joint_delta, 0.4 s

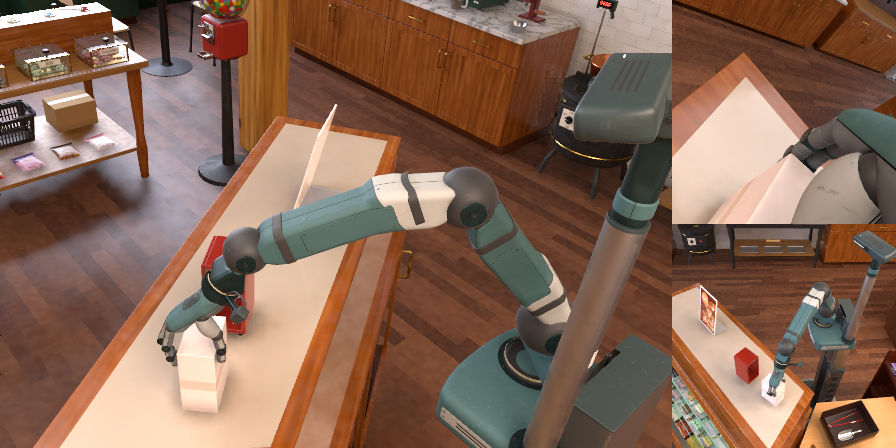R joints -53 31 82 37 7, 424 523 1379, -13 -6 -99, 67 74 -13, 64, tips 16 5 125, 21 84 126, 4 84 126. Torso joints 947. Camera -296 920 2242, 58 -57 -57, -66 -74 7

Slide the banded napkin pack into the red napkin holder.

R492485520499382485t500503500i500497500m500498500
